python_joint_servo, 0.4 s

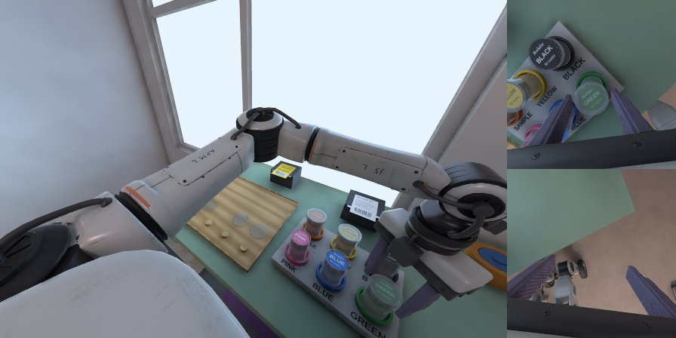R joints 151 78 -119 111 -67 114 -120, 330 -400 273, 0 0 -100, -42 -91 0, 128. L joints 101 12 -98 87 -79 85 44, 452 5 107, 0 0 -100, -51 -86 0, 68. Torso joints 310. Base. Camera 131 66 502, 58 63 -52, 73 -68 0
right.servo_j([2.630, 1.358, -2.073, 1.944, -1.170, 1.996, -2.091])
right.gripper.move(0.128)
left.servo_j([1.765, 0.208, -1.719, 1.527, -1.377, 1.478, 0.760])
left.gripper.move(0.068)
torso.move(0.310)
base.move(0.000, 0.000, 0.000)

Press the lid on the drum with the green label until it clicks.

left.servo_j([1.785, 0.215, -1.697, 1.522, -1.350, 1.503, 0.751])
left.gripper.move(0.038)
